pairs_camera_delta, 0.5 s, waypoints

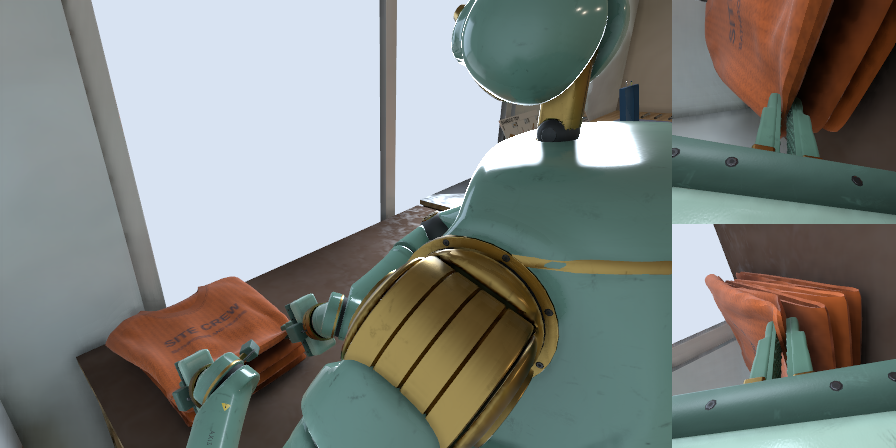R -103 230 892, -54 32 78, 43 90 -6, 7. L -268 297 749, -54 32 78, 43 90 -7, 8. Base. Camera 632, -5 -92 -39

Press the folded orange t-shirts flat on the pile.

R: position x=+1 y=+0 z=+0 grip=+10 | L: position x=+1 y=+0 z=-1 grip=+15 | base forward=+0 left=+0 turn_left=+0.0
